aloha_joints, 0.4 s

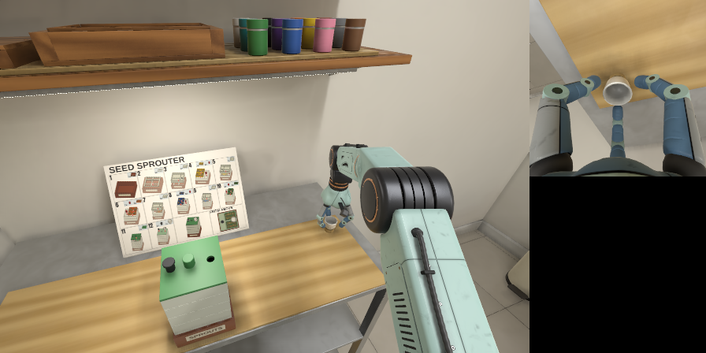R joints 19 46 61 3 65 -65, 588 -208 59, 0 0 -100, 70 71 0, 56, tips 0 -36 147, 31 18 147, -31 18 147. Torso joints 235. Base. Head -16 34. Camera 60 186 662, 80 -23 -56, -28 -96 0
[0.331, 0.796, 1.059, 0.054, 1.129, -1.142, 0.39, 0.000, -0.036, 0.147, 0.031, 0.018, 0.147, -0.031, 0.018, 0.147, 0.235, 0.000, 0.000, 0.000, -0.279, 0.595]

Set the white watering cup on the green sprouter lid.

[0.331, 0.796, 1.060, 0.054, 1.126, -1.142, 0.33, 0.000, -0.031, 0.147, 0.027, 0.015, 0.147, -0.027, 0.015, 0.147, 0.235, 0.000, 0.000, 0.000, -0.279, 0.595]
